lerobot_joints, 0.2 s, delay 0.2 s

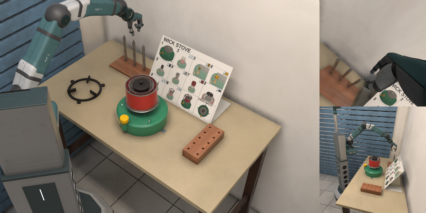R joints 49 37 78 26 0, 531 -510 282, 3 -3 -100, 66 -75 4, 15, tips 15 25 125, 15 68 126, 7 43 74. Torso joints 667. Base. Camera -1178 -327 1427, 70 -13 -70, -18 -98 0
{"j1.pos": 48.5, "j2.pos": 37.0, "j3.pos": 77.8, "j4.pos": 25.7, "j5.pos": -0.1, "grip.pos": 16, "thumb_x.pos": 15.2, "thumb_y.pos": 25.3, "thumb_z.pos": 124.5, "index_x.pos": 14.9, "index_y.pos": 68.0, "index_z.pos": 125.5, "middle_x.pos": 6.6, "middle_y.pos": 43.1, "middle_z.pos": 74.0, "t1.pos": 667.5, "forward.pos": 0.0, "left.pos": 0.0, "turn_left.pos": 0.0}

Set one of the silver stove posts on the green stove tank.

{"j1.pos": 49.0, "j2.pos": 43.0, "j3.pos": 74.1, "j4.pos": 23.5, "j5.pos": -0.1, "grip.pos": 16, "thumb_x.pos": 15.3, "thumb_y.pos": 24.6, "thumb_z.pos": 124.5, "index_x.pos": 14.7, "index_y.pos": 67.8, "index_z.pos": 125.5, "middle_x.pos": 5.8, "middle_y.pos": 43.3, "middle_z.pos": 73.5, "t1.pos": 667.4, "forward.pos": 0.0, "left.pos": 0.0, "turn_left.pos": 0.0}
